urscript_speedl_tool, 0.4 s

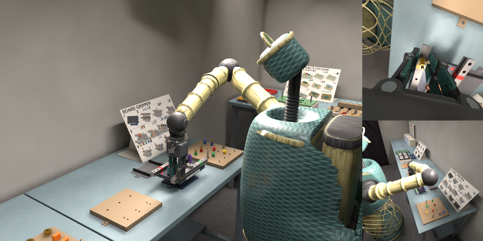R -14 703 1366, 1 100 0, -81 1 58, 26. Base. Camera 783, 0 32 95, 100 0 0

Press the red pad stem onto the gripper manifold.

speedl(in_tool([-0.012, 0.003, -0.077, -0.02, 0.01, 0.00]), a=5)
rq_move(196)
set_base([0.000, 0.000, 0.000])
